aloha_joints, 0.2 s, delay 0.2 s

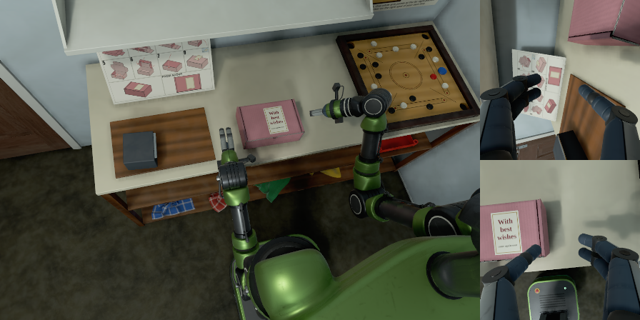R joints 2 18 123 42 -108 106, 579 -165 938, 43 -2 -90, -4 -100 0, 54, tips 0 -37 145, 12 35 147, -12 35 146. L joints 2 -5 134 8 -99 -2, 557 202 912, 93 -11 -35, -35 -5 -93, 55, tips 0 37 146, 12 -35 146, -12 -36 146. Torso joints 505. Base. Camera 110 354 1900, 34 -17 -93, -24 -97 9
[0.032, -0.096, 2.346, 0.134, -1.737, -0.041, 0.44, 0.000, 0.037, 0.146, 0.012, -0.035, 0.146, -0.012, -0.036, 0.146, 0.029, 0.308, 2.140, 0.741, -1.889, 1.858, 0.43, 0.000, -0.037, 0.145, 0.012, 0.035, 0.147, -0.012, 0.035, 0.146, 0.505, 0.000, 0.000, 0.000]

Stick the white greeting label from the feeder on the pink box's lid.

done
